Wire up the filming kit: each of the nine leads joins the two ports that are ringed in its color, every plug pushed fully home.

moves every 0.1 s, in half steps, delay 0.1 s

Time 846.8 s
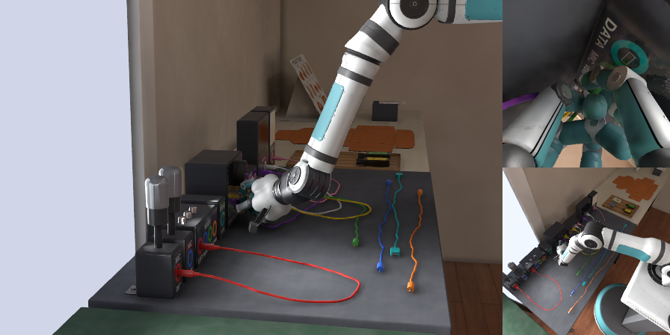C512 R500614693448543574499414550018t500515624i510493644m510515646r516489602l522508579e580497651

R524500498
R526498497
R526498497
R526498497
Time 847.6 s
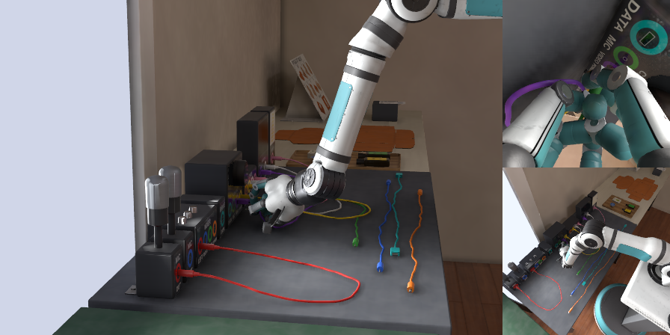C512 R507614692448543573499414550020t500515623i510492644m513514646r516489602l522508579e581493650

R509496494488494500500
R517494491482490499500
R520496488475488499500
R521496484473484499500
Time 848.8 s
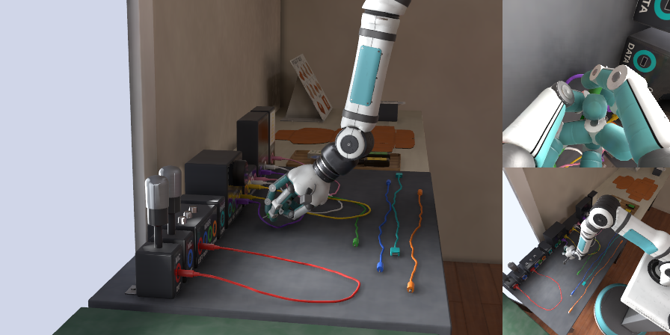C512 R517616678434573519470452583020t500515623i510492644m513514646r516489601l522508579e586472665

R515506473471478497500
R515508471473480495500
R514510469477482494500
R509512472480488494500
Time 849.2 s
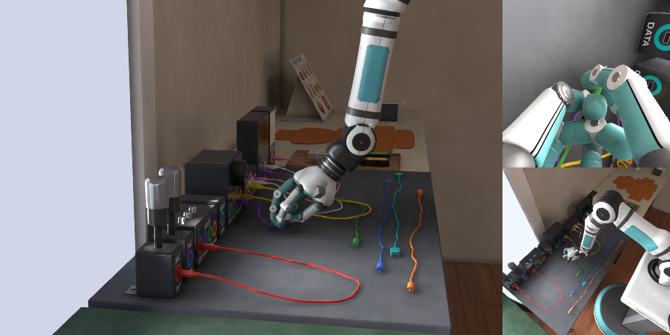C512 R520617672435576497458468585020t500515623i509492644m513514646r516488601l522508579e586471670

R505512475484494493500
R501512475489496494500
R502512477491498496500
R504508487
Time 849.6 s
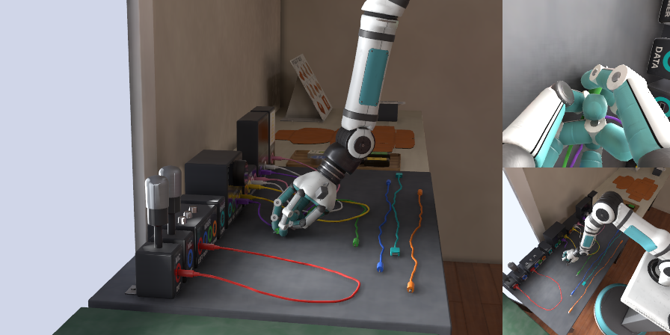C512 R521621665440578486453479586020t500515623i509492644m513514646r516489601l522508578e586473671

R503504495498500498500t500513477i509503504m495498501
Rt500513478i515505506m491497500
Ri521505508m486496499
Ri522505507m486491495
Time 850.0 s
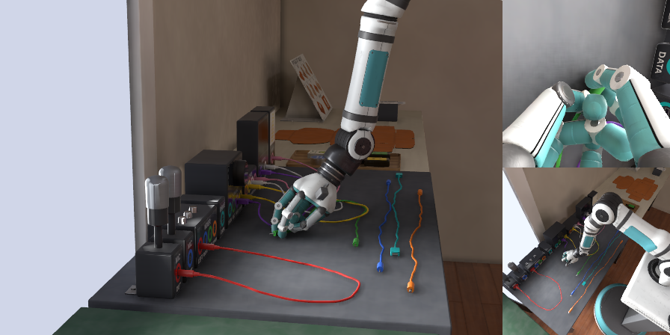C512 R521621664440579485453481586021t500515623i520495649m510518650r516488601l522508578e586474670

Rt500513477i512501500m490497497
Ri509494499m494501497
Ri501492498m499505498
Ri494495497m503509499
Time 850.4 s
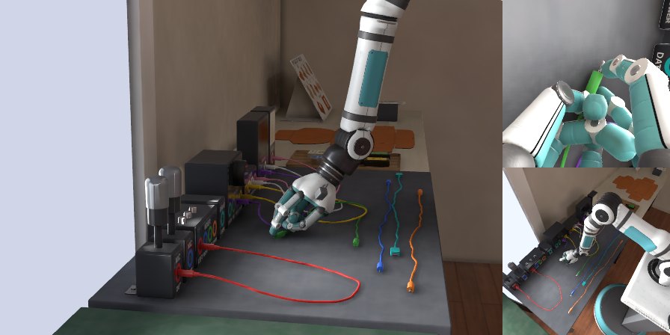C512 R520621664440578485453481586020t500515623i533495650m508518649r516488601l522508578e586474670

Rt500513478m506509500
Ri494500498m508509501
Ri493501498m505501502
Ri491501497m500496501
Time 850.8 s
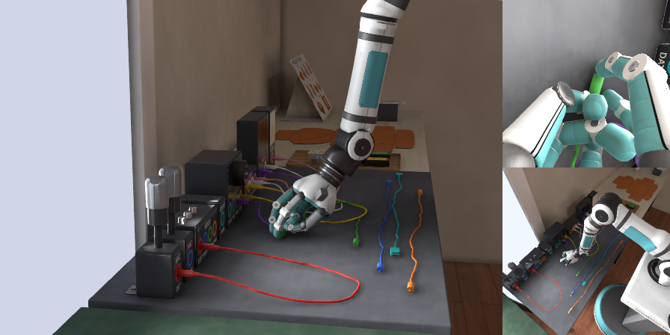C512 R521622664440579485453481586028t500516623i528491647m515527649r516489601l522508578e585474670

Ri489502496m497494501
Ri491501497
Ri496501499m498497500
Ri502500501
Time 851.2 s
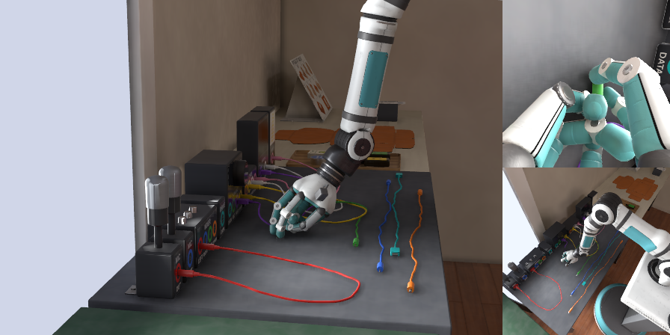C512 R521622664440579485453481586025t500516622i519492644m513522650r516488601l523508578e585474670

Rt500512479i509499503
Ri508499502
R502494502t500512477i505499501m499498499
R503480504500498500500i501500500
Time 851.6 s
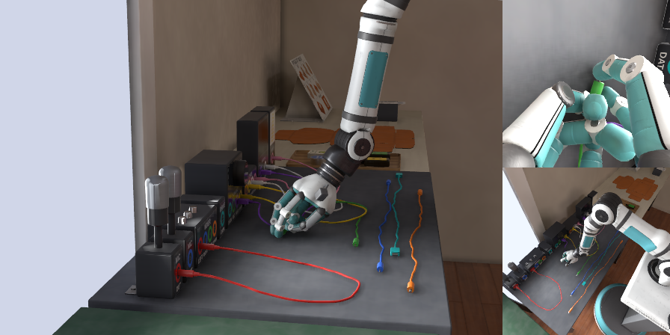C512 R521622664440579485453481586024t500516623i525492647m512521650r516488601l523508578e585474670

R505466505500494502500m500499499
R508462509499486504500m502501498
R511466514497478507500m503502498
R514470518497472507500
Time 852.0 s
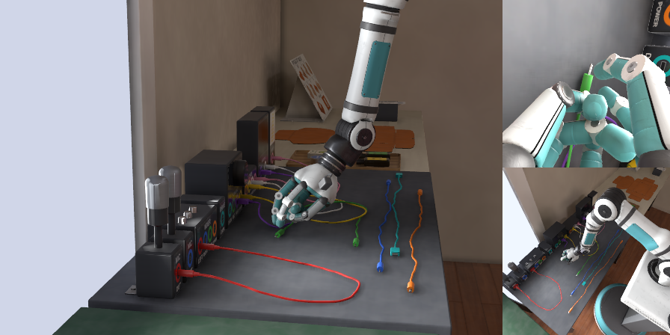C512 R522614666440577478445480581024t500516622i526492646m513520648r516488600l523508578e588468674

R516472519495470507500m502501499
R515472517495470507500
R513476516495472507500m501500500
R510480512497478505500
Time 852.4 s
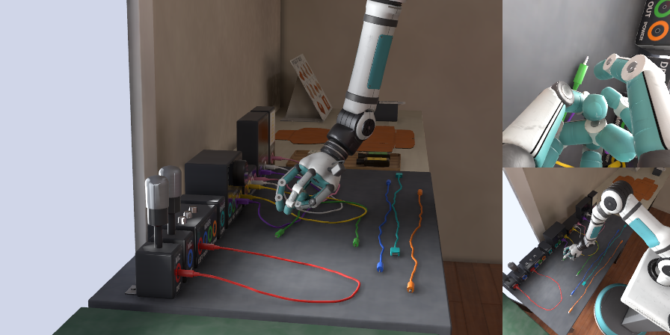C512 R525609668442574465431479570025t500516622i525492646m515521647r516488600l523508578e591466681

R508488509496486503500
R505492505498494502500r496495493
hold
R502498500
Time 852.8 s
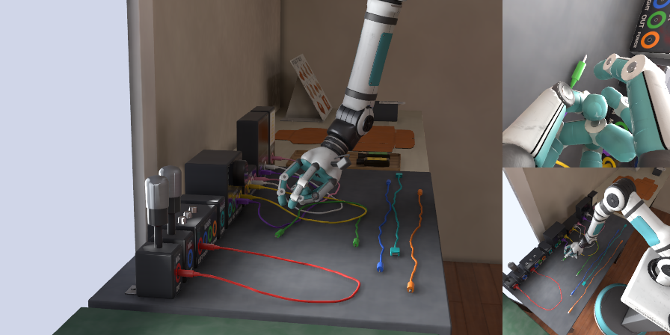C512 R526607670444572459426478564025t500516622i525492646m515521647r516488600l523508578e592465685

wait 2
Rt500511483r496495497
Rt500483519r493499512
Rt500481512r492500513
Rt500483509r493501513
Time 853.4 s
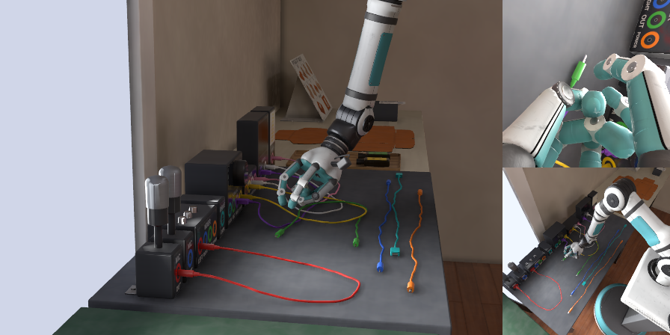C512 R526607670444572459426478564020t500509632i525492646m515521647r513487608l522508583e592465685

Rt500483505r496502509
Rt500483506r498502508
Rr499502507
Rr499502507
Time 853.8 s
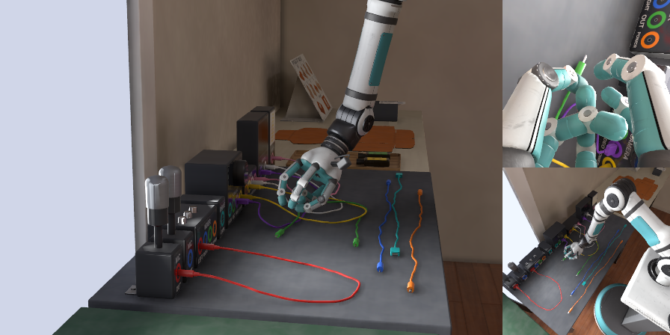C512 R526607670444572459426478564019t500486640i525492646m515521647r507490622l520507592e592465685

Rr499502507
Rt500497502r498503506
Rt500493506r499502504
hold
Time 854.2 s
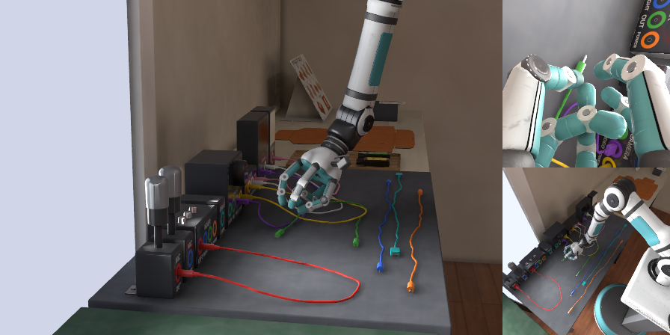C512 R526607670444572459426478564021t500479643i525492646m515521647r505493630l520507593e592465685

hold
R501496504500494500500
R497494507500486500500
R496492511500480500500
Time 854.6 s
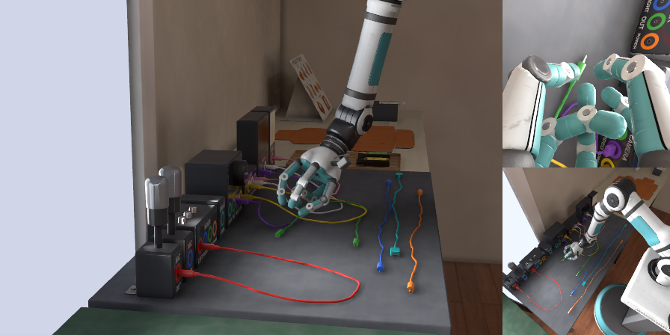C512 R525607670446572456423478560023t500476647i525492646m515521647r505493631l520507593e593466686

R494492513500476500500
R491492516500472500500
R491494516500468500500
R491498516500468500500
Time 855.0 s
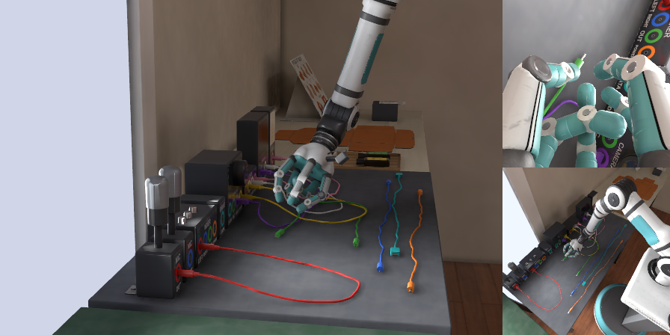C512 R524605673456572446412478543023t500476647i525492646m515521647r505493631l520507593e593469690

R491502516500468500500
R493504516500470500500
R492506514500474500500
R494506509500480500500
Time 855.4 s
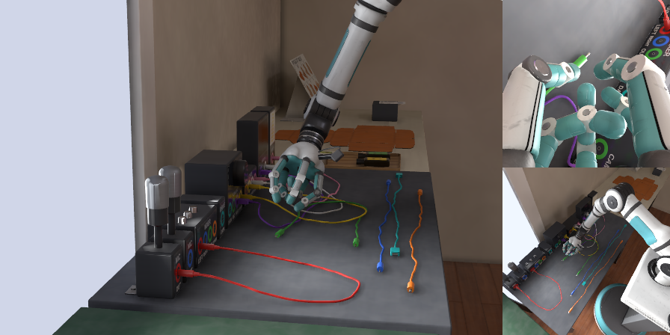C512 R522606676468572439406478525023t500476647i525492646m515521647r505493631l520507593e592473693

R497504507500484500500
hold
hold
R502498500
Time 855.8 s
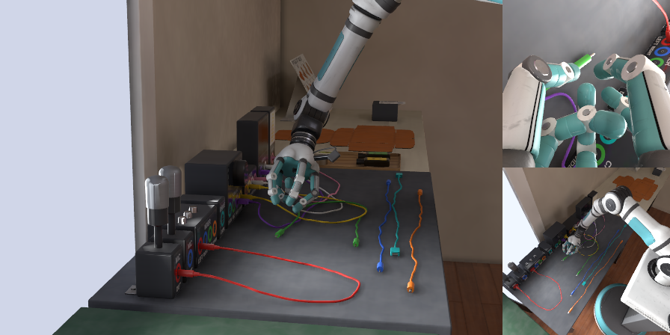C512 R521607677474572436404479516023t500476647i525492646m515521647r505493631l520507593e591478694

hold
Rt500510500r504495491
Rt500524492r507490485
Rt500532480r507490485
Rt500533469r504493486
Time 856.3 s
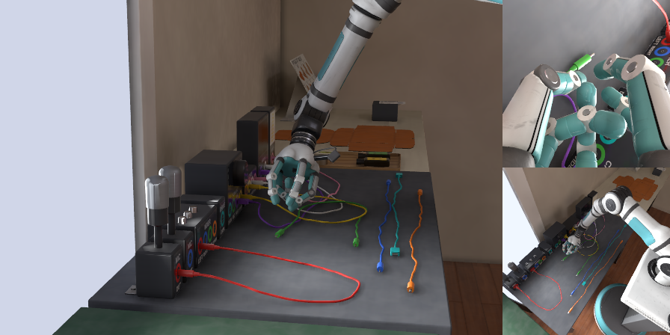C512 R521607677473572436404479516017t500492643i525492646m515521647r510488622l520506593e591478694

Rt500528469r502495489
Rt500524472r500494489
Rt500522469r499494488
Rt500520470r499493488
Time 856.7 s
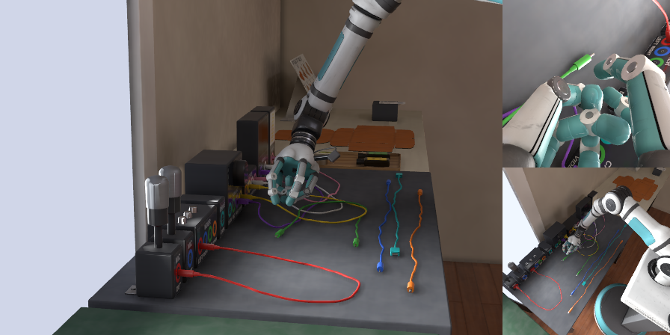C512 R521607677473572436404479516019t500509629i525492646m515521647r514489612l521507587e591478694

Rt500519473r499493487
Rr499493487
Rr499493486
Rt500518473r499493486
Rt500518472r499493486
R500500498t500518471r499492485
R498512488498500500500r499492485
R494528479t500517475r499492485
